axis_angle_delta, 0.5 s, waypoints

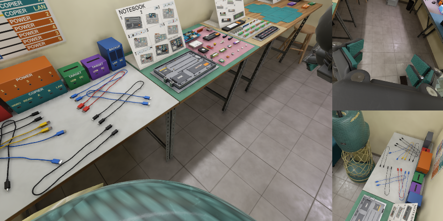R 623 -140 1159, 66 -39 -64, -51 -86 0, 112. Base. Head 33 49. Camera 115 42 1400, 55 36 -75, 55 -84 0

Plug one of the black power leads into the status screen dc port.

position: 0.1 0.1 0.0; gripper: 11.2
base: 0.0 0.0 13.7
